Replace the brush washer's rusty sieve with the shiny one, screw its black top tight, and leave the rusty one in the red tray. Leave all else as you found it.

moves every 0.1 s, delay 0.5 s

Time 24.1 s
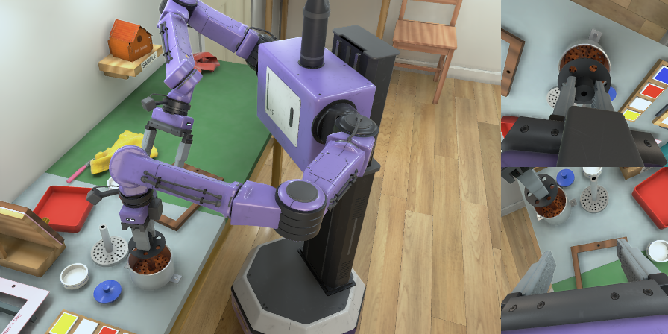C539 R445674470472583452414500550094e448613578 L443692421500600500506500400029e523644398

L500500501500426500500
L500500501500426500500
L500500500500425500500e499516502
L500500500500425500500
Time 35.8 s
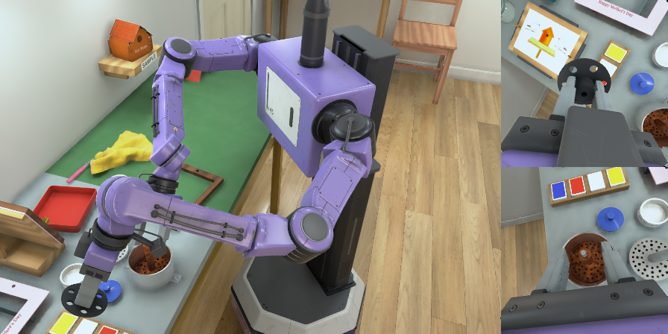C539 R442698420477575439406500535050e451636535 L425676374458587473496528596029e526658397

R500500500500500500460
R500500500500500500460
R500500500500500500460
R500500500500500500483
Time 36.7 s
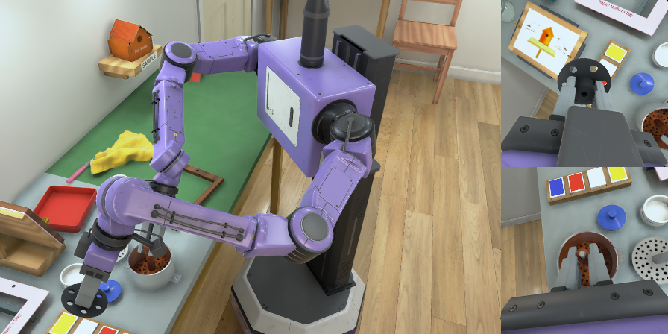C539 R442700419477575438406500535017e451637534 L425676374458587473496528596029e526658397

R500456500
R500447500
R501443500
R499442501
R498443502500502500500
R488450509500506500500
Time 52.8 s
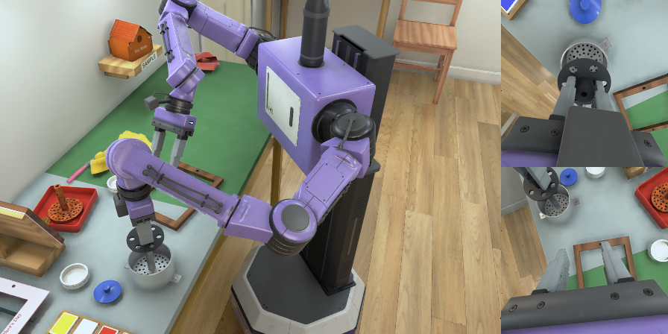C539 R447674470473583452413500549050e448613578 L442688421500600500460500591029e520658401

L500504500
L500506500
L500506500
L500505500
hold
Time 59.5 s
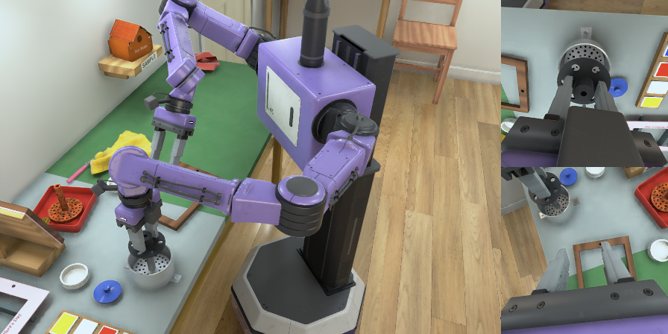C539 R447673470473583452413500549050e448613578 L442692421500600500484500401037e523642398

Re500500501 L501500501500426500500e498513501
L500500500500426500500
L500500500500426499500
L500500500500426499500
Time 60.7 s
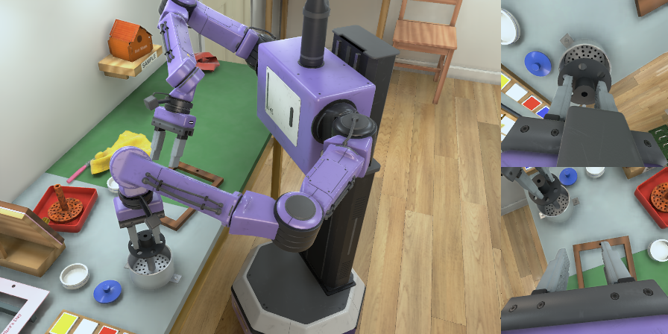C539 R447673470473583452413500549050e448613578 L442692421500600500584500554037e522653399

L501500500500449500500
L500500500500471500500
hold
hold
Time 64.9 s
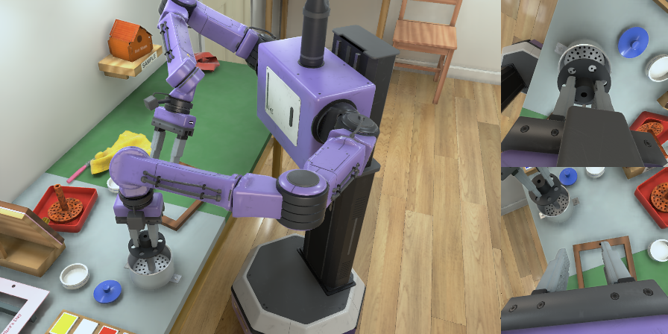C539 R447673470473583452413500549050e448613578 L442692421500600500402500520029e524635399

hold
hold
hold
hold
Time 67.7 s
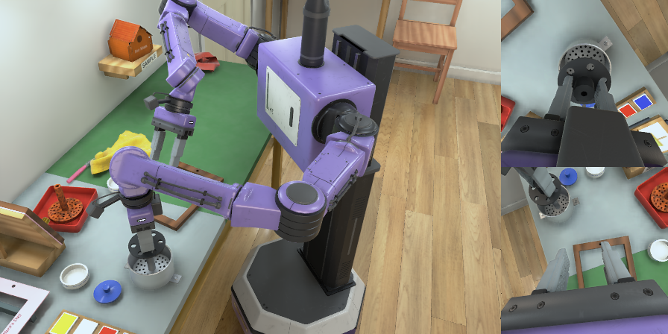C539 R447673470473583452413500549050e448613578 L442692421500600500558500418037e523645398

L500500501500426499500
L500500500500427500500
L500500500500427500500
L501500500500426500500
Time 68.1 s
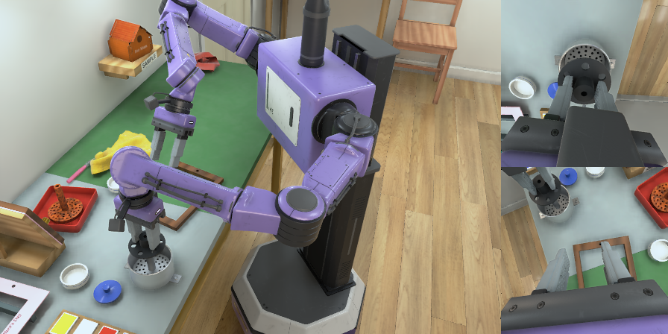C539 R447673470473583452413500549050e448613578 L443692421500600500597500475037e523648398

L501500500500426500500
L500500500500426500500
L500500500500427500500
L500500501500430499500e496515505
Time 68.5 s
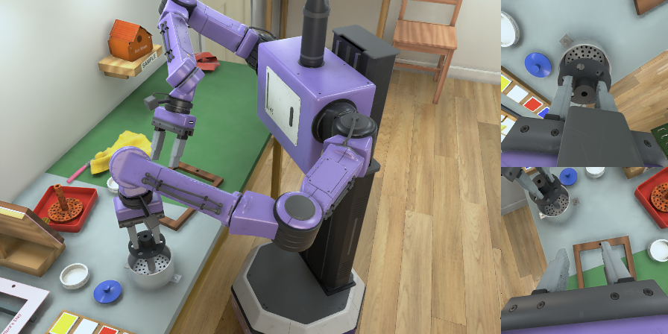C539 R447673470473583452413500549050e448613578 L442692421500600500585500552037e522653399

L500500500500449500500
L500500500500470500500
L500500500
hold
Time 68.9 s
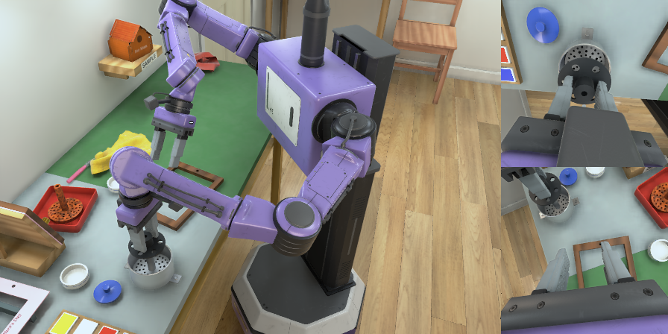C539 R447673470473583452413500549050e448613578 L443692421500600500522500598037e521657399

hold
hold
L500500500500511500463
L500500500500524500500
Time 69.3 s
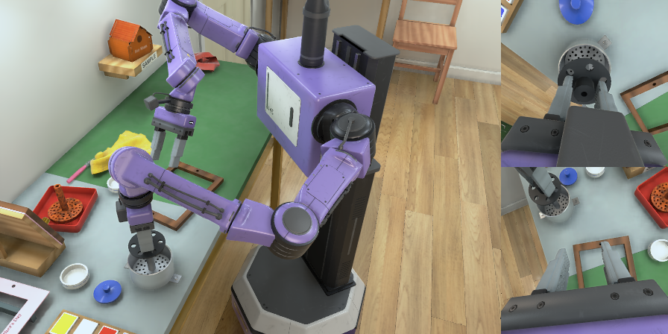C539 R447673470473583452413500549050e448613578 L442692421500600500469500595037e521660400

L500500500500542500500
L500500500500556500500
L500500501500566500500
L500500501500570500500
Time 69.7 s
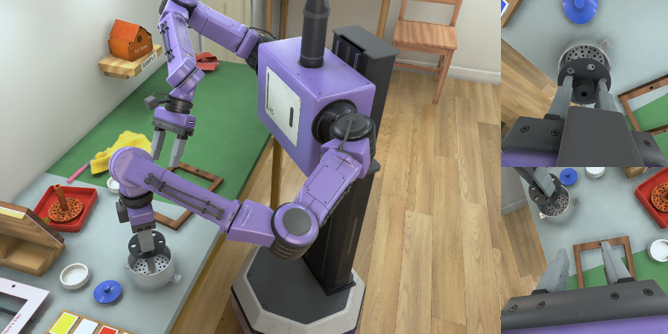C539 R447673470473583452413500549050e448613578 L442692421500600500469500595031e521660400

L500500501500572500500
L500500501500572500500
L500500501500572500500
L500500501500572500500e500489499
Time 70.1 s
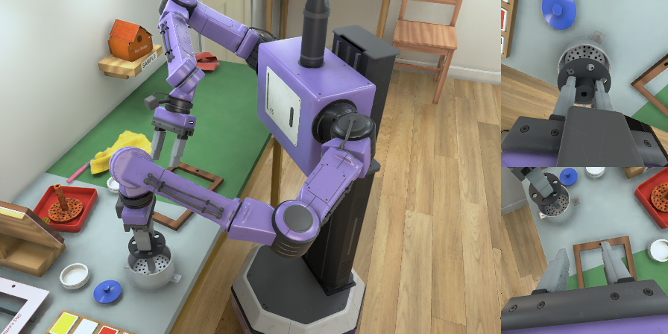C539 R447673470473583452413500549050e448613578 L442692421500600500520500598029e521657399

L500500501500572500500
L500500500500572500500
L500500500500572500500
L500500500500572500500
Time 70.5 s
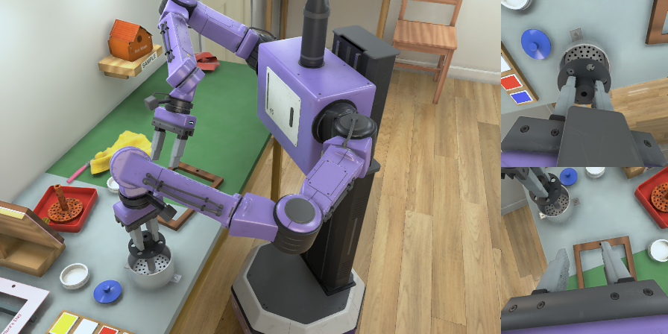C539 R447673470473583452413500549050e448613578 L442692421500600500583500555029e522652398

L500500501500572500500
L500500501500572500500
L500500501500572500500e501491500
L500500501500572500500
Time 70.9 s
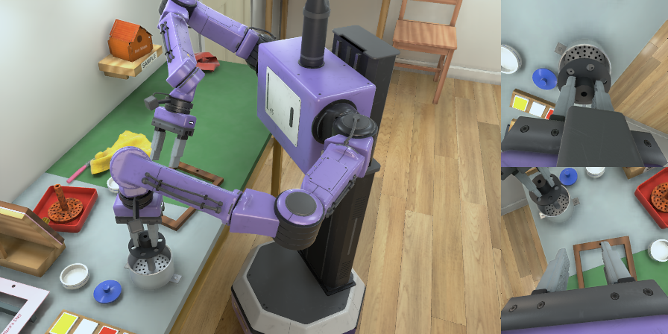C539 R447673470473583452413500549050e448613578 L443692421500600500596500471029e522648398

L500500501500572500500
L500500501500572500500
L500500501500573500500
L499500501500574500500
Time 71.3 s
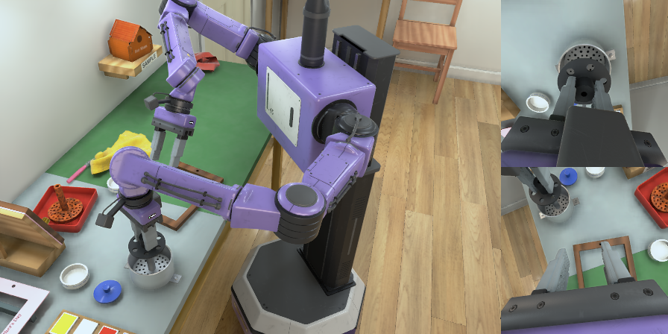C539 R447673470473583452413500549050e448613578 L443692421500600500556500417029e523644398

L499500501500574500500e499493501
L499500501500574500500
L500500500500567500500
L501500500500558500500
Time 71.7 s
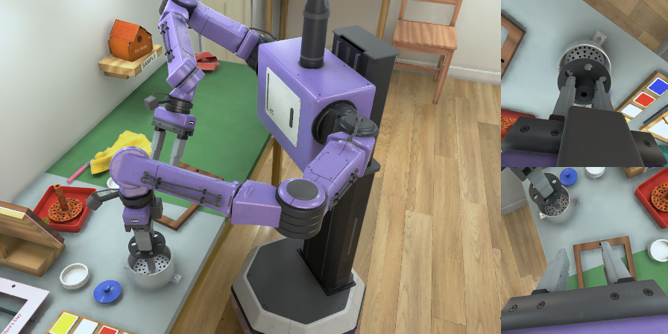C539 R447673470473583452413500549050e448613578 L443692421500600500474500403029e523641398

L500500500501546500500
L500500500500537500500
L500500501500525500500
hold
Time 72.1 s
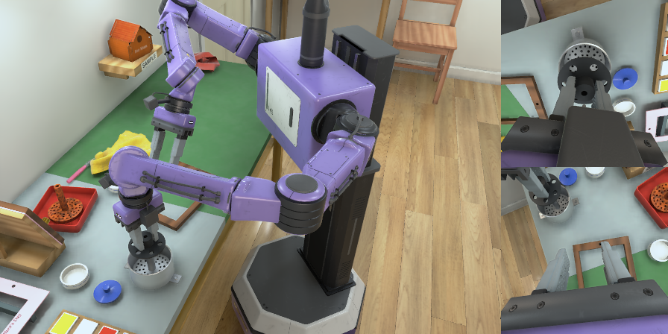C539 R447673470473583452413500549050e448613578 L442692421500600500419500441028e523639398

hold
L500500499
hold
hold
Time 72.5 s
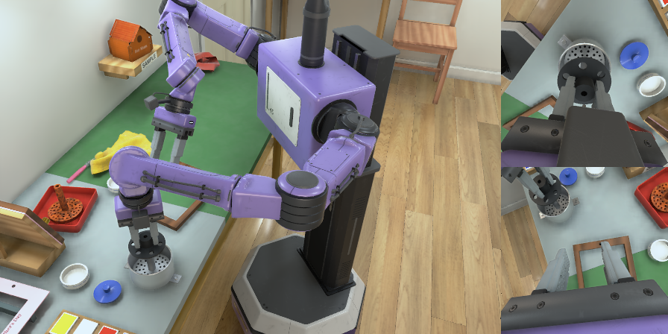C539 R447673470473583452413500549050e448613578 L442692422500600500402500481029e523637398

L500500499500508500500
L500500499500516500500
L500500499500527500500
L500500500500534500500
L500500501500528500500
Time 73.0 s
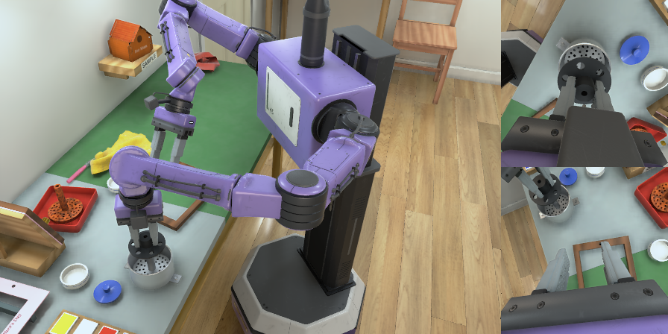C539 R447673470473583452413500549050e448613578 L442692422500600500401500484029e523637399

L500500501
L500500500500508500500
hold
hold
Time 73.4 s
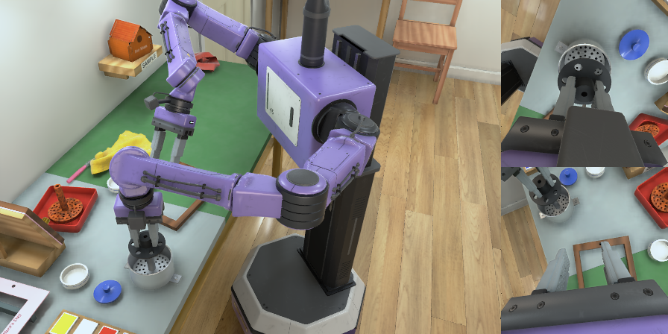C539 R447673470473583452413500549050e448613578 L442692421500600500400500510028e523636399

hold
L500500500500504500528
hold
hold
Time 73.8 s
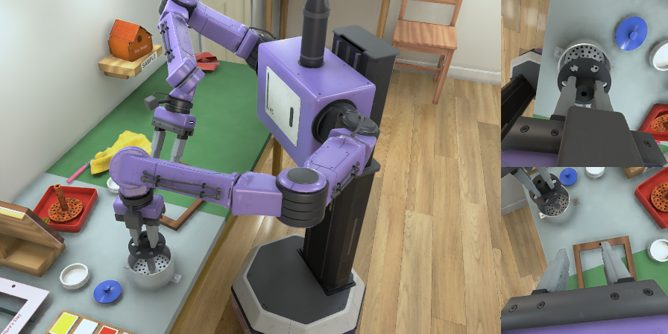C539 R447673470473583452413500549050e448613578 L443692421500600500401500517027e523636399

hold
L500494500
L500484500
L498472495499499501500
L495460486498496504500e504486501
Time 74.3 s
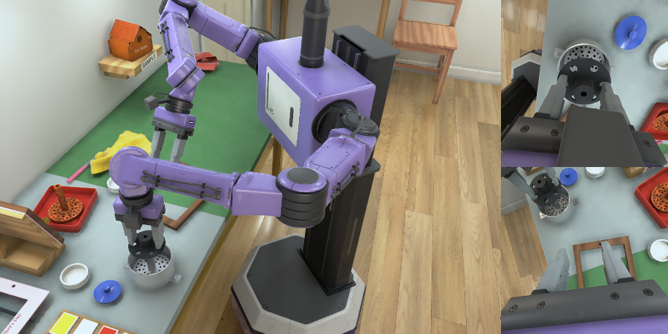C539 R447673470473583452413500549050e448613578 L442693421500600500402500519055e523636399

L490458474496491507500
L486463461494487511500
L482473451493485514500
L481480447493484516500
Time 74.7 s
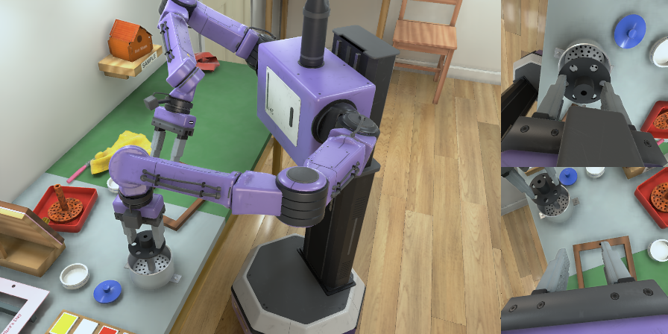C539 R447673470473583452413500549050e448613578 L442690421500600500402500520055e523634399

L480485446494484516500
L481486448494484516500
L483488454495486514500
L487491463496488512500
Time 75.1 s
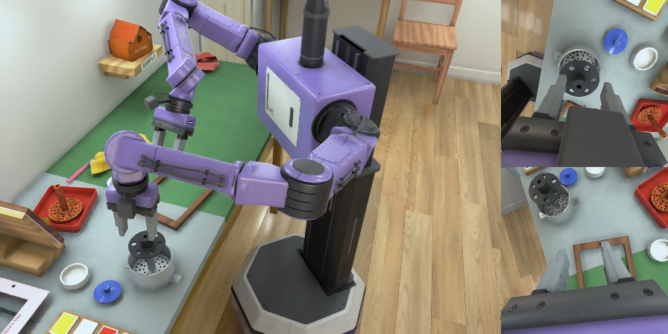C539 R447673470473583452413500549050e448613578 L439678413492600495401493511055e526630399

L491494475497492508500
L495497486
hold
L499499499500500501500
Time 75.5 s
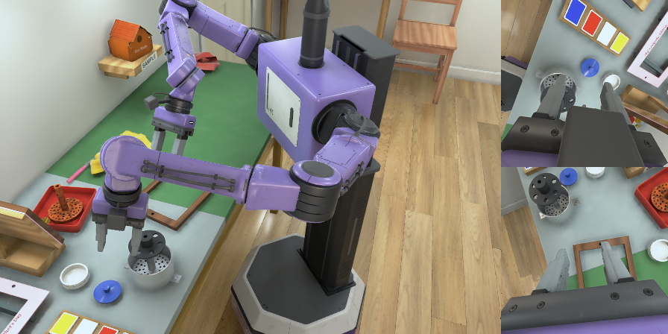C539 R447673470473583452413500549050e448613578 L433673396477596486403476495055e529631397

hold
hold
hold
hold
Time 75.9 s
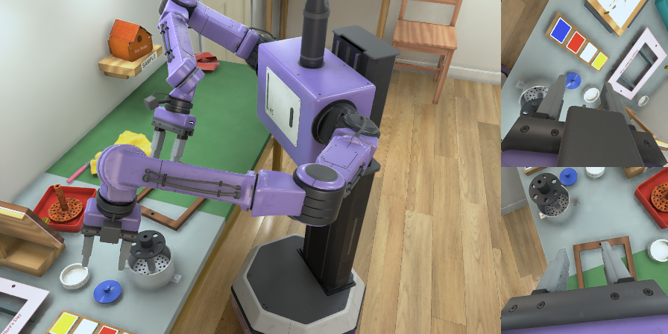C539 R447673470473583452413500549050e448613578 L430671388470594481406468487055e530632396

hold
hold
hold
hold
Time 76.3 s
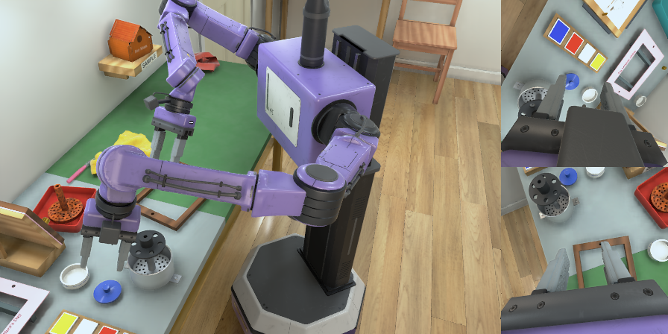C539 R447673470473583452413500549050e448613578 L430671388470593481406467487055e530632396

hold
hold
hold
hold
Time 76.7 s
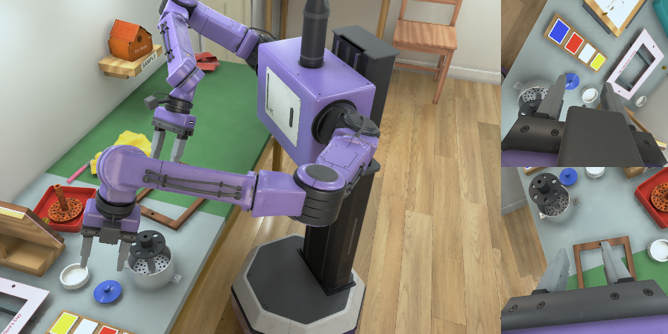C539 R447673470473583452413500549050e448613578 L430671388470593481406467487055e530632396

hold
hold
hold
hold
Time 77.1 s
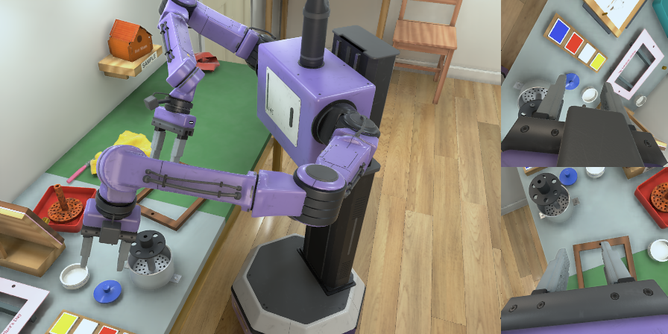C539 R447673470473583452413500549050e448613578 L430671388470593481406467487055e530632396

done
